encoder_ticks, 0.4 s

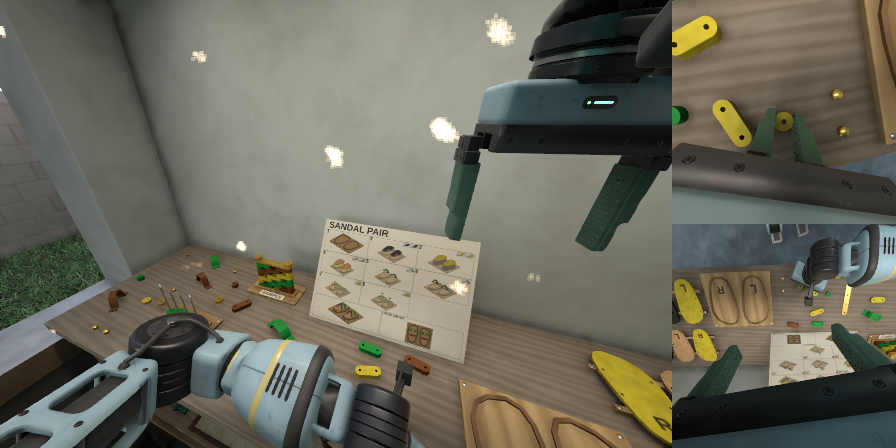R joints 148 28 -78 91 -57 115 -107, 412 -129 451, 0 0 -100, 0 100 0, 110. L joints 95 13 -95 112 -132 80 67, 404 -57 21, 31 -22 -92, -59 -81 -1, 21. Torso joints 427. Base. Camera 194 15 549, 89 15 -43, 16 -99 0
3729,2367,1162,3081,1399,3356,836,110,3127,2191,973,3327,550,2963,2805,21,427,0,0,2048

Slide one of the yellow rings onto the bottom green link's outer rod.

3729,2366,1162,3081,1398,3356,836,110,3178,2243,1032,3391,625,3013,2795,1,427,0,0,2048
